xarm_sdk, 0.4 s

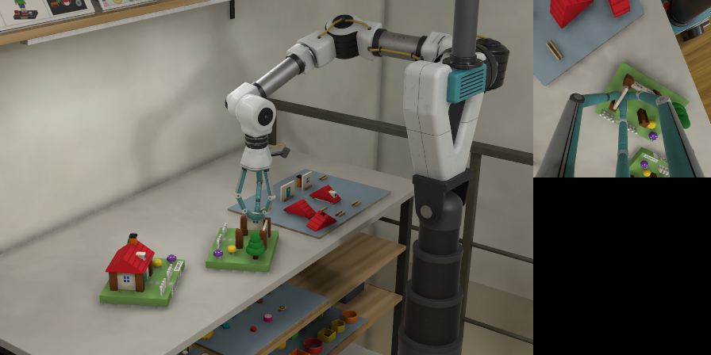R 449 173 81, 5 -4 -100, -55 83 -6, 2, tips 0 -9 199, 4 5 199, -4 5 198. Base. Camera -922 1676 1001, 62 -69 -37, -75 -66 0
arm.set_servo_cartesian([448.7, 173.1, 80.9, -176.5, 1.0, -146.7])
arm.set_gripper_position(9)
arm.move_thumb(0.0, -8.8, 198.8)
arm.move_index(4.4, 4.9, 198.6)
arm.move_middle(-4.4, 5.0, 198.0)
base.move(0.0, 0.0, 0.0)

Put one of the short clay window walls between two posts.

arm.set_servo_cartesian([449.1, 172.8, 68.7, -176.5, 1.0, -146.7])
arm.set_gripper_position(23)
arm.move_thumb(0.0, 5.7, 193.3)
arm.move_index(-8.9, -5.7, 191.5)
arm.move_middle(8.1, -4.8, 191.4)
base.move(0.0, -0.2, 0.0)
